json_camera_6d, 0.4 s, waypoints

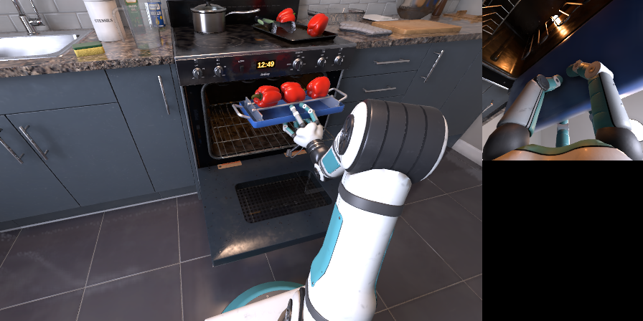R 209 -178 806, -28 -81 51, 7 -55 -83, 37, tips 0 -14 149, 28 -16 147, 19 25 154, -19 28 154, -27 -15 147. Base. Head -16 41. Camera 1146, 0 -75 -66
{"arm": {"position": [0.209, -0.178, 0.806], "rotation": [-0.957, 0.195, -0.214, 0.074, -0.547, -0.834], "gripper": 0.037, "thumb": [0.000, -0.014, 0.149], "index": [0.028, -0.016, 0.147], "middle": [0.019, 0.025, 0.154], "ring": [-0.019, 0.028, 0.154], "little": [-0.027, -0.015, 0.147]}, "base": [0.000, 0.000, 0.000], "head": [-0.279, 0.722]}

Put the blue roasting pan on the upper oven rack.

{"arm": {"position": [0.209, -0.106, 0.871], "rotation": [-0.957, 0.195, -0.216, 0.087, -0.518, -0.851], "gripper": 0.022, "thumb": [0.000, 0.006, 0.137], "index": [0.024, -0.004, 0.144], "middle": [0.018, 0.020, 0.152], "ring": [-0.018, 0.021, 0.153], "little": [-0.022, -0.003, 0.144]}, "base": [0.000, 0.000, 0.000], "head": [-0.278, 0.722]}
